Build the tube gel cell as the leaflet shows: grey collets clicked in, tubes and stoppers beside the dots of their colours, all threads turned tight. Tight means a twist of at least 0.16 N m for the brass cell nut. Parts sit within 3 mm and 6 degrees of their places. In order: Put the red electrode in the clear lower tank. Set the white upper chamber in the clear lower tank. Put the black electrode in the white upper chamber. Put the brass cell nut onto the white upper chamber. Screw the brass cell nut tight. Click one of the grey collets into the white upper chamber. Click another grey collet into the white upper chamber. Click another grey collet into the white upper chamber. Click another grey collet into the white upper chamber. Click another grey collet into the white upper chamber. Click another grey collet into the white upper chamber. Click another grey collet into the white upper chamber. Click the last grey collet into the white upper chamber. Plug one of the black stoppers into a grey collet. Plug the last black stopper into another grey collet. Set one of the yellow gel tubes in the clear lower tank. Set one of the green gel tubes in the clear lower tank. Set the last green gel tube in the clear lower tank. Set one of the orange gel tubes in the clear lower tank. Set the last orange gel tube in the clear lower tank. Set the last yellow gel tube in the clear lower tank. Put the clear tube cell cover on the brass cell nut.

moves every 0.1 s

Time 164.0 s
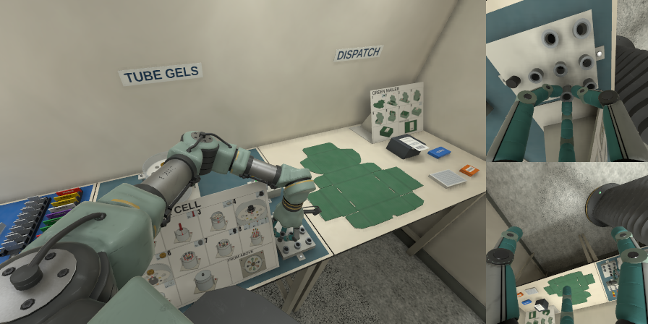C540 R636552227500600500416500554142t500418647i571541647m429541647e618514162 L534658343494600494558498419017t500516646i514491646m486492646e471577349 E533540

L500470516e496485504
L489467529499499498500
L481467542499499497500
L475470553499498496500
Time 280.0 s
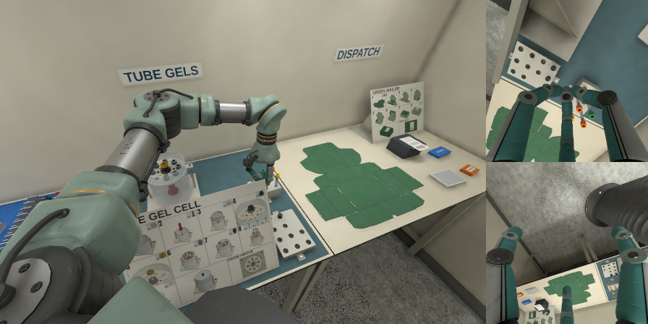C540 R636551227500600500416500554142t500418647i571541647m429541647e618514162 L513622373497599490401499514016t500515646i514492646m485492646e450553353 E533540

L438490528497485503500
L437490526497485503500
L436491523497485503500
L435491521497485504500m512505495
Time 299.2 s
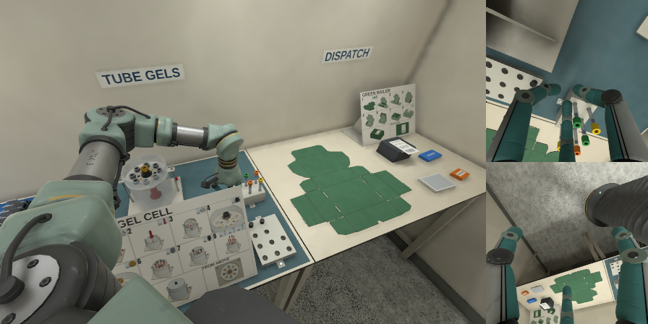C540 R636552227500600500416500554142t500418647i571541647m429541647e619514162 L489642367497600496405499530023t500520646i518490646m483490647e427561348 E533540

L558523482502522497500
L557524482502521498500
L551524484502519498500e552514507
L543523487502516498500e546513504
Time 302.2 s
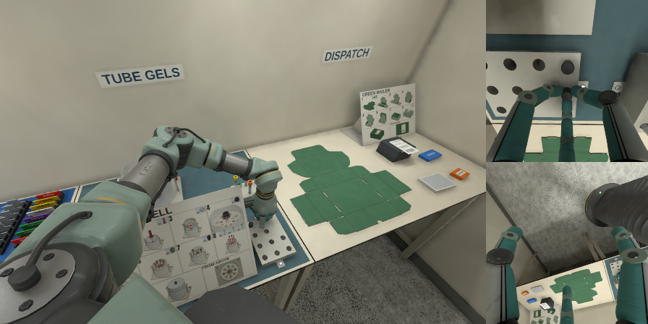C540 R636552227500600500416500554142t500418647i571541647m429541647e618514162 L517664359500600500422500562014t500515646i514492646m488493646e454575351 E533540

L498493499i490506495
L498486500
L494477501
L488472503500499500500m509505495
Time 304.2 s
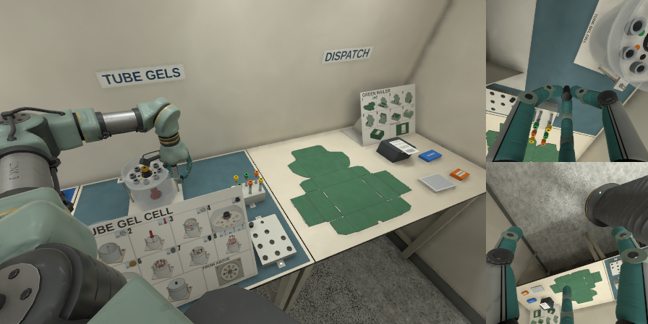C540 R636552227500600500416500554142t500418647i571541647m429541647e619514162 L442624378500600500406501534013t500515646i513492646m488493646e394554327 E533540

L438474515501492501500
L438474514501492500500
L437475513500492500500
L437477514500492500500
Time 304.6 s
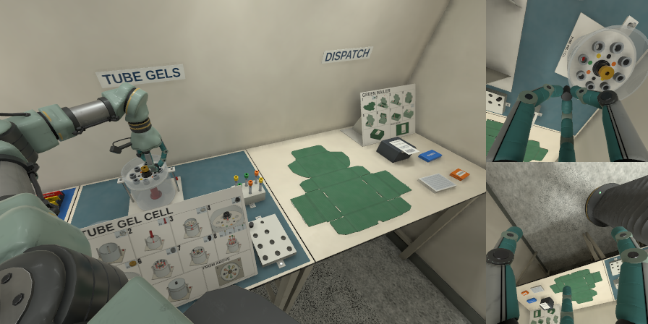C540 R636552227500600500416500554142t500418647i571541647m429541647e619514162 L420615383501600500403501525013t500515646i513492646m488493646e387554321 E533540

L436484514500493501500
L437492514500493501500
L447506511500494501500
L461518508500495501500
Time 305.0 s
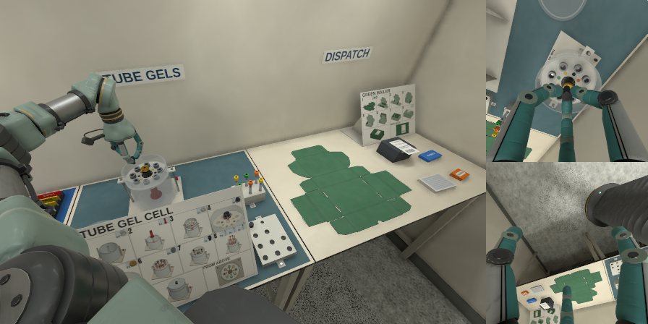C540 R636552227500600500416500554142t500418647i571541647m429541647e619514162 L401612387501600500402501517013t500515646i513492646m488493646e386555319 E533540

L477522504
L489518502
L497510500501499500500
hold
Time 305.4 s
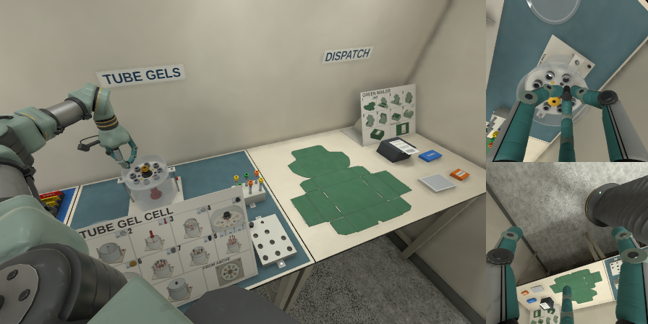C540 R636551227500600500416500554142t500418647i571541647m429541647e619514162 L393619389500600500401500514013t500515646i513492646m488493646e387555319 E533540

hold
hold
L500498498
L500499498
L500505498i490507495
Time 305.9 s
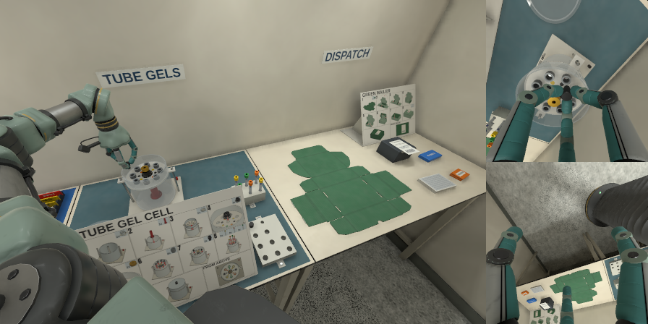C540 R636551227500600500416500554142t500418647i571541647m429541647e619514162 L393620389500600500401500513013t500515646i513492646m488493646e386556319 E533540

L500511498
L500516498500501500500
L500516498500502500500
L500514498500508500500
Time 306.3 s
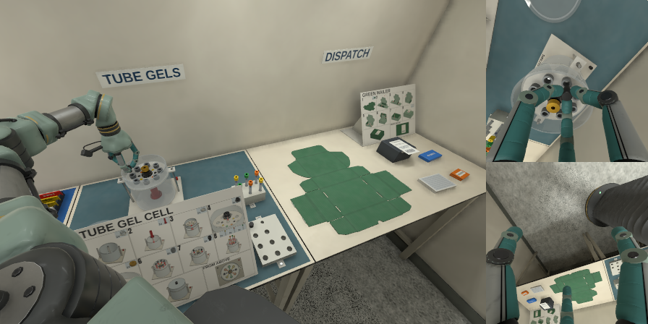C540 R636552227500600500416500554142t500418647i571541647m429541647e619514162 L393624389500600500401500514013t500515646i514493646m488493646e387556320 E533540

L501511498500514500500
L500508498500519500500
L501506498500520500500
L500505498500517500500
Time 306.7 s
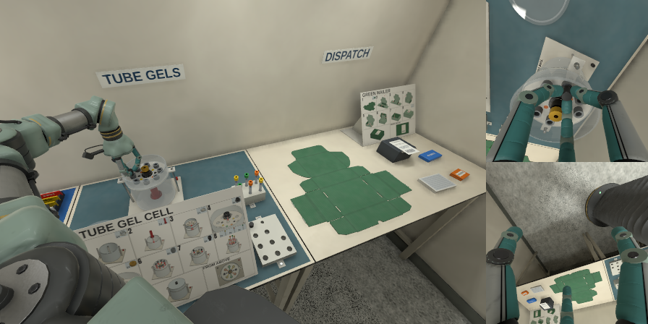C540 R636552227500600500416500554142t500418647i571541647m429541647e619514162 L394628389500600500405500533013t500515646i514493646m488493646e387557320 E533540

L500504499500513500500
L500502499
hold
hold
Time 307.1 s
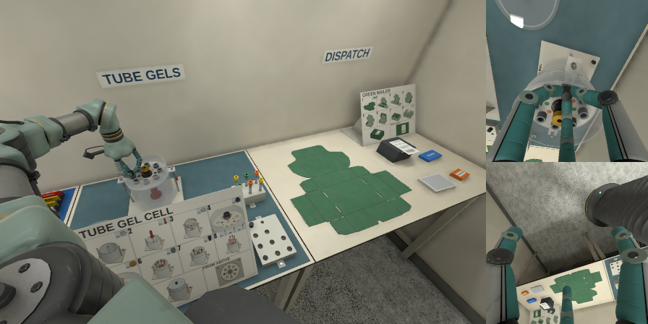C540 R636551227500600500416500554142t500418647i571541647m429541647e619514162 L394630389500600500410500543013t500515646i514493646m488493646e387557320 E533540

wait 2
Lt500494498i492505496m506504497
Lt500498499i497502499m502501499
Lt500501500i501500500m499500500
Lt500502500i502499500m498499500
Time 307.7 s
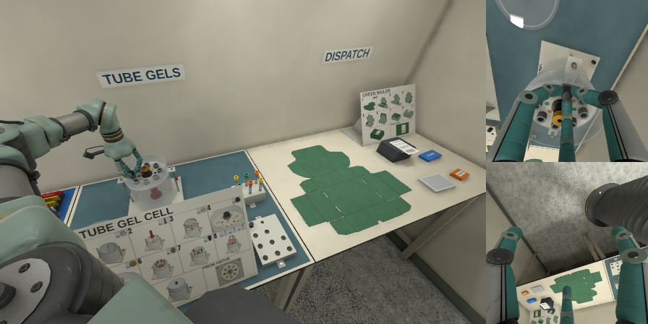C540 R636552227500600500416500554142t500418647i571541647m429541647e619514162 L394630389500600500410500543016t500516646i515492647m487493646e387557320 E533540

Lt500502500i502499500m498499500
Lt500502500
Lt500502500
hold
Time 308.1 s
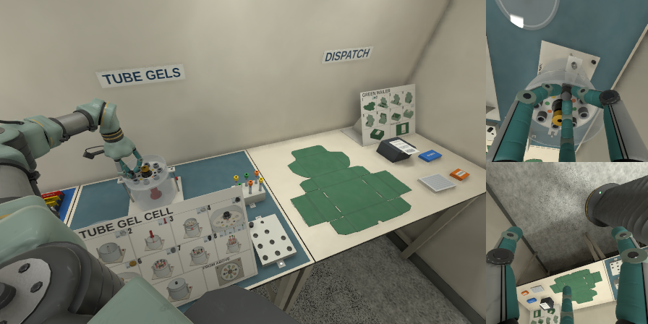C540 R636552227500600500416500554142t500418647i571541647m429541647e619514162 L394630389500600500410500543017t500516645i516491647m487493646e387557320 E533540

Lt500502500m498498500
L500498499t500503500
hold
Lt500503501
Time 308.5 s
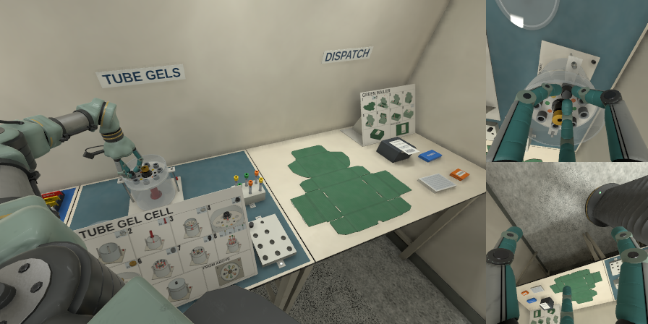C540 R636552227500600500416500554142t500418647i571541647m429541647e619514162 L394630389500600500410500543018t500517645i516491647m486492645e387557320 E533540

L500498499m498498501
L500497499t500503502
L500495499m498498501
L499488499
L499479499m501500500
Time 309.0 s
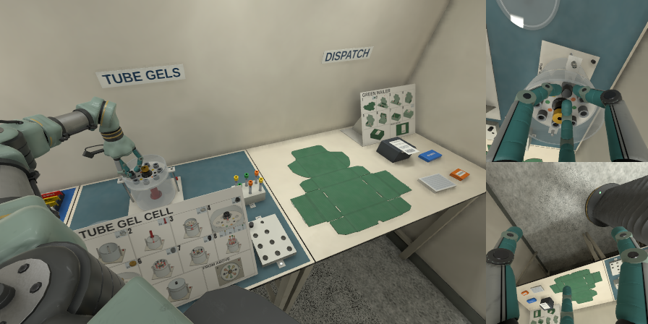C540 R636552227500600500416500554142t500418647i571541647m429541647e619514162 L394628389500600500410500543021t500520647i516491647m484491646e387557320 E533540

L501470498t500499500m500501500
L506465498500501500500i500499500m499500500
L519463498500502500500t500499500i501499500
L534466498499503501500
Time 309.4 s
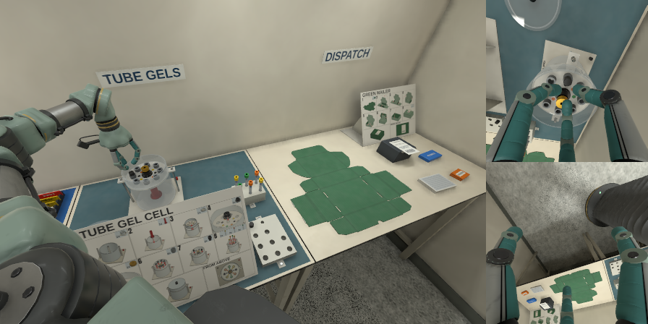C540 R636551227500600500416500554142t500418647i571541647m429541647e619514162 L395618389500600500410500544021t500519647i516491647m484491646e386555319 E533540

L550480498499504501500
L561495497498504501500t500501500
L565509496498504500500
L566516495498504500500
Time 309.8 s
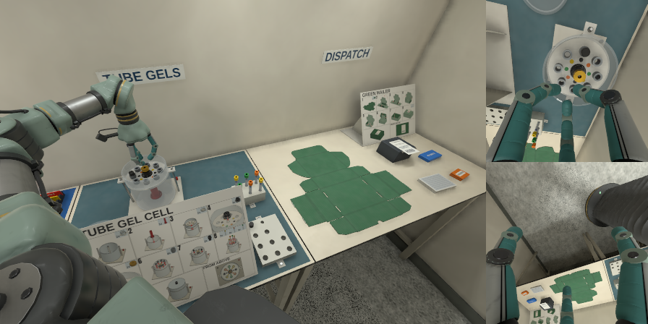C540 R636552227500600500416500554142t500418647i571541647m429541647e619514162 L414614389499600498412500548023t500520647i517490647m483491646e390554324 E533540

L565519493498504500500
L564520492498504500500
L564519490498504499500e526502524
L564519488498505499500e528503523
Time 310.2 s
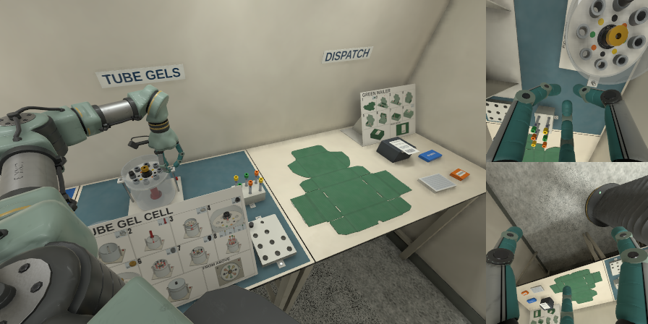C540 R636552227500600500416500554142t500418647i571541647m429541647e619514162 L436621386498600496415501552023t500520647i517490647m483491646e398555331 E533540

L564519485498505499500e530503523
L563520483498505500500
L562520481498504500500
L561520480498504500500
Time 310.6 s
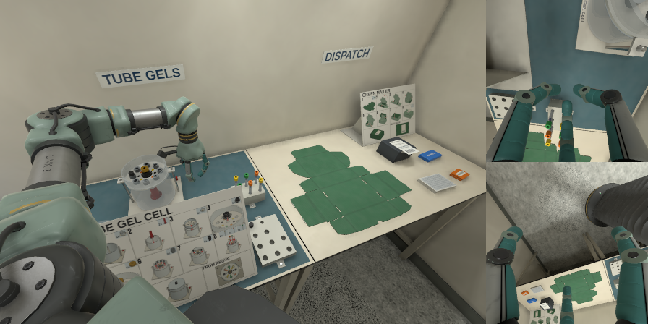C540 R636552227500600500416500554142t500418647i571541647m429541647e619514162 L455628382498600494417502556023t500520647i517490647m483491646e408557339 E533540

L561519478498505499500
L560519476498505499500
L559519474498505499500
L558519472498504499500
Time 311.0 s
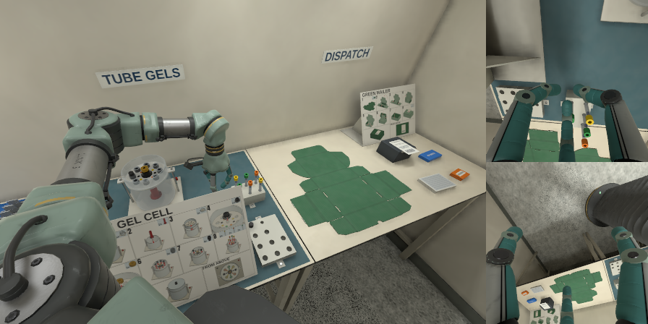C540 R636552227500600500416500554142t500418647i571541647m429541647e619514162 L479636374498600491421504561023t500520647i517490647m483491646e420561345 E533540

L557520470498504500500
L556521470498504500500
L555524470498504499500e546517510
L551528471498504499500
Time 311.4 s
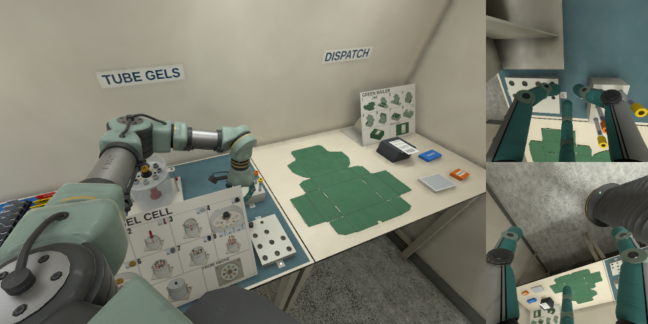C540 R636552227500600500416500554142t500418647i571541647m429541647e619514162 L499644364497599488424506565023t500520647i517490647m483491646e435567350 E533540

L541531475499503499500
L530533481
L517528489500501499500
L507520495
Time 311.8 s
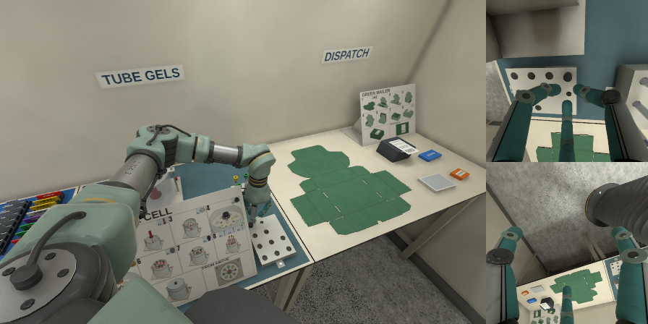C540 R636552227500600500416500554142t500418647i571541647m429541647e618514162 L511655357497599487426507567023t500520647i517490647m483491646e446574350 E533540

L501511498500501500500
hold
hold
hold
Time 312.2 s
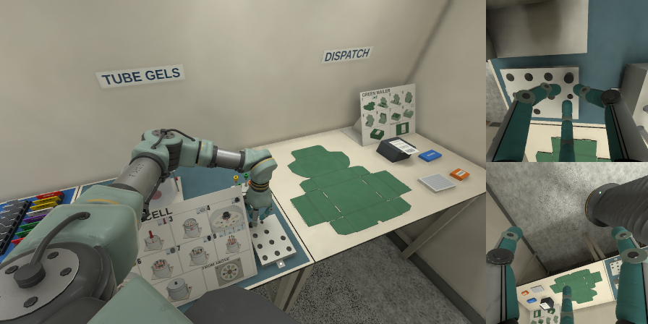C540 R636552227500600500416500554142t500418647i571541647m429541647e618514162 L512658357497599487427507568023t500520647i517490647m483491646e448576350 E533540

hold
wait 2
L498499501
hold
hold
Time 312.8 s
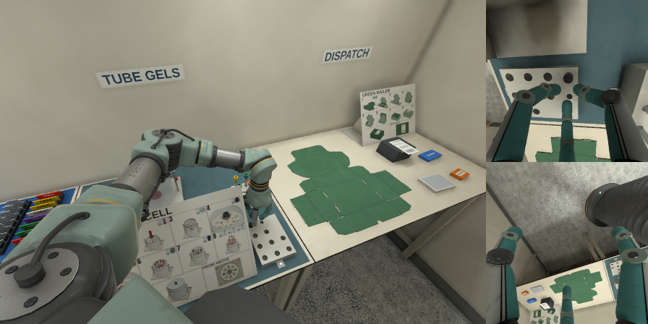C540 R636552227500600500416500554142t500418647i571541647m429541647e618514162 L511658357497599487427507568023t500520647i517490647m483491646e448576350 E533540

hold
hold
Le502496501
Le505489503
Le507483504
